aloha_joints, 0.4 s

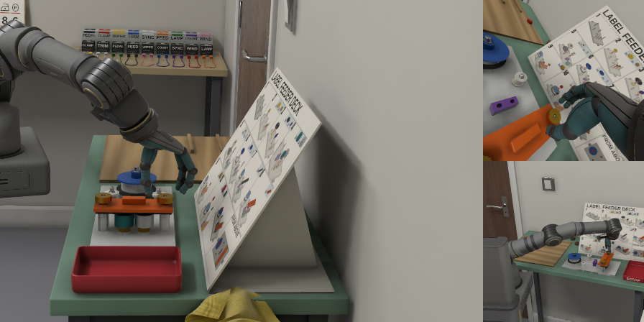R joints 87 62 35 40 7 75 -80, 312 -504 90, 0 0 -100, 99 14 0, 46, tips 13 10 104, 20 68 106, 5 69 106. Torso joints 511. Base. Camera -41 -1750 541, 35 89 -29, 93 -35 5
[1.512, 1.077, 0.602, 0.704, 0.115, 1.309, -1.401, 0.57, 0.013, 0.010, 0.104, 0.020, 0.068, 0.106, 0.005, 0.069, 0.106, 0.511, 0.000, 0.000, 0.000]

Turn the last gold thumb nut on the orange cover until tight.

[1.522, 1.078, 0.602, 0.742, 0.117, 1.275, -1.414, 0.38, 0.013, 0.018, 0.105, 0.020, 0.059, 0.106, 0.006, 0.060, 0.106, 0.511, 0.000, 0.000, 0.000]
